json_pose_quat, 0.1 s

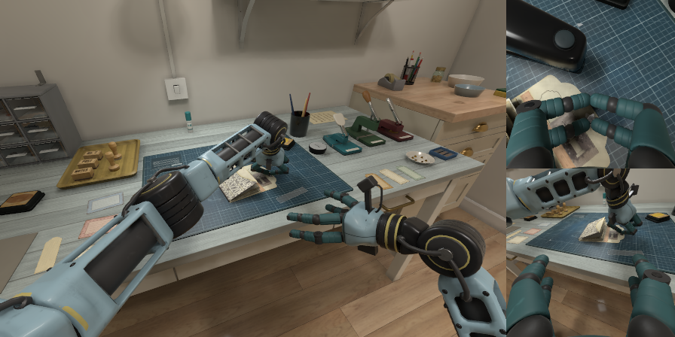R 510 61 89, 34 87 -34, 91 -40 -10, 112, tips 19 -66 131, 19 66 131, -19 66 131, -19 -66 131. L 738 241 12, 46 13 -88, 27 -96 0, 0, tips 19 6 108, 19 -7 109, -19 -8 109, -19 9 109. Camera 136 36 426, 77 34 -54, 41 -91 0
{"right": {"position": [0.510, 0.061, 0.089], "rotation": [0.347, -0.701, -0.426, -0.456], "gripper": 0.112, "thumb": [0.019, -0.066, 0.131], "index": [0.019, 0.066, 0.131], "middle": [-0.019, 0.066, 0.131], "ring": [-0.019, -0.066, 0.131]}, "left": {"position": [0.738, 0.241, 0.012], "rotation": [0.034, -0.960, -0.132, -0.245], "gripper": 0.000, "thumb": [0.019, 0.006, 0.108], "index": [0.019, -0.007, 0.109], "middle": [-0.019, -0.008, 0.109], "ring": [-0.019, 0.009, 0.109]}}

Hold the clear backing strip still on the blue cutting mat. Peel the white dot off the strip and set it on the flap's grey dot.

{"right": {"middle": [-0.019, 0.066, 0.132]}, "left": {"position": [0.738, 0.242, 0.008], "rotation": [0.034, -0.960, -0.132, -0.246], "thumb": [0.019, 0.005, 0.108], "index": [0.019, -0.005, 0.107], "middle": [-0.019, -0.007, 0.107], "ring": [-0.019, 0.006, 0.107]}}
